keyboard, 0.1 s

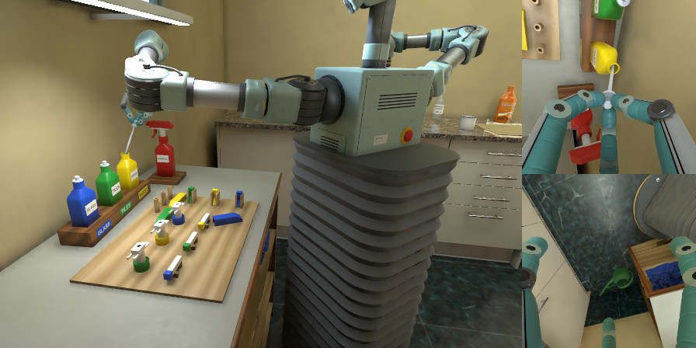R 492 182 1309, 0 100 0, -86 0 -51, 142, tips 0 -82 147, 71 41 147, -71 41 147. L -407 205 1003, -35 93 10, -82 -25 -52, 9, tips 0 11 146, 12 -7 147, -10 -6 147. Base. Camera 494, 1 36 93, 100 -2 0

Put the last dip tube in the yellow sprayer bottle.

L> a10 f5 w2 k1 l4 x9
